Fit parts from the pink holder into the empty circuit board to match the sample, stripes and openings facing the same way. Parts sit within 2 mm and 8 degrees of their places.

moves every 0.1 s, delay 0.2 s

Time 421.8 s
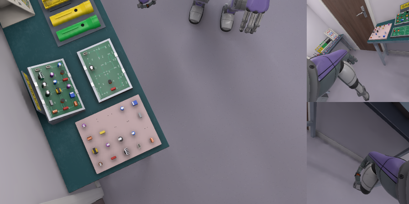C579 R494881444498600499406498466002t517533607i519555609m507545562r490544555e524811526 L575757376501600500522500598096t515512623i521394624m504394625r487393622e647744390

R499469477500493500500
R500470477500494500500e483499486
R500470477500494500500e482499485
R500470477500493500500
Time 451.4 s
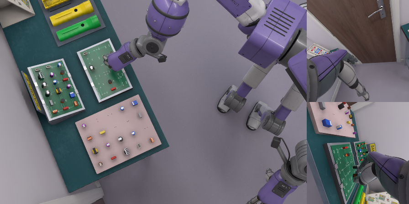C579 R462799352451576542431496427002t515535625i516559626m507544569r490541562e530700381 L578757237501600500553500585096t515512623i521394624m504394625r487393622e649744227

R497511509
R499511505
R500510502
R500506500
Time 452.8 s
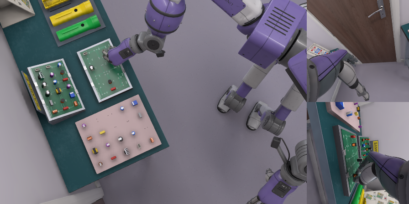C579 R460806359445571544435496424002t515535625i516559626m507544569r490541562e527707386 L578757237501600500553500585096t515512623i521394624m504394625r487393622e649744227

hold
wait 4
R500501500
R500502501
R499502500
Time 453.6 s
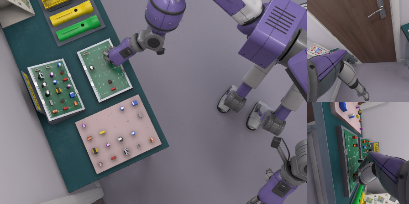C579 R460807358443571542438496422002t515535625i516559626m507544569r490541562e527708387 L578757237501600500553500585096t515512623i521394624m504394625r487393622e649744227

hold
R500500500
R501500501
hold
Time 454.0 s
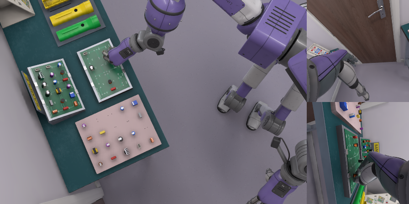C579 R460807358443571542438496422002t515535625i516559626m507544569r490541562e527709387 L578757237501600500553500585096t515512623i521394624m504394625r487393622e649744227

R500501500
hold
hold
hold
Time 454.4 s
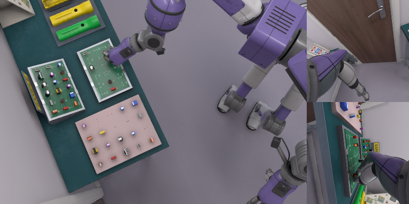C579 R460807359443571542438496422002t516535625i516559626m507544569r490541562e527709387 L578757237501600500553500585096t515512623i521394624m504394625r487393622e649744227

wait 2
R500501500t500503499i500498499
R500502500t501500500i500499500
Rt500499500i500501500
Rt500498500i500502500
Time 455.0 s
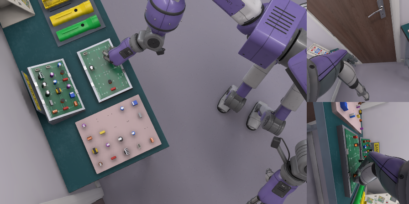C579 R460808359443571542438496422002t516535625i516559626m507544569r490541562e527709387 L578757237501600500553500585096t515512623i521394624m504394625r487393622e649744227

Rt500498500i500502500
Rt500497500i500503500
R500499500t500496500i500504500m500500502r500500502
R500497500i499503499r500499503
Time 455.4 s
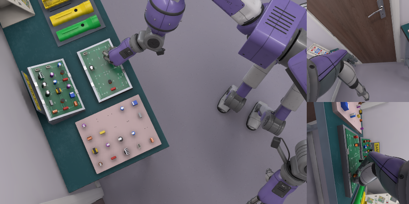C579 R460808359443571542438496422005t516533625i516561626m507544569r490541562e527709387 L578757237501600500553500585096t515512623i521394624m504394625r487393622e649744227

R500493500i499501499m500500502r500499503e502493495
R500490500499500500500t499500499m500500502
R499487501497500497500m499500502r500500501
R498486502494500492500m499500502r500500501
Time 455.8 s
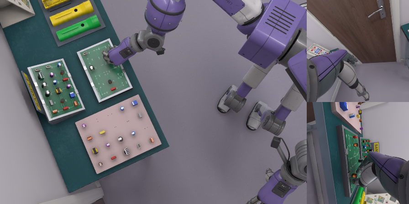C579 R460807359443571542438496422010t516529625i515564625m507544571r490540564e527708387 L578757237501600500553500585096t515512623i521394624m504394625r487393622e649744227

R495485504488499485500m500500502
R493486505483499479500
R492487507480499475500
R492490507480499475500
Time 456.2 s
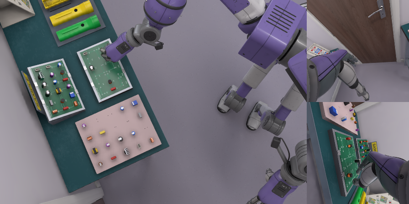C579 R459801359455583531438495422010t515530624i515564625m506544574r490540566e534702391 L578757237501600500553500585096t515512623i521394624m504394625r487393622e649744227

R493494506482498476500
R493496505483498478500
R496498503488499485500
R498499502493500492500
